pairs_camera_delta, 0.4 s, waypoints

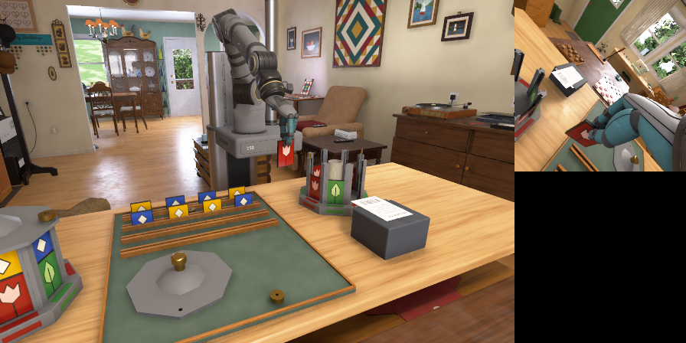R 76 -76 763, 2 95 30, 43 27 -86, 1, tips 12 30 104, 18 42 105, 4 45 104. Base. Camera 381, -2 -95 -32

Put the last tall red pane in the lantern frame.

position x=+176 y=-44 z=+19 rotation rx=-1.4 ry=-6.6 rz=-2.7 grip=-1 thumb thumb_x=+2 thumb_y=+13 thumb_z=-4 index index_x=-1 index_y=-4 index_z=-2 middle middle_x=+0 middle_y=-2 middle_z=-1 | base forward=+0 left=+0 turn_left=+0.0
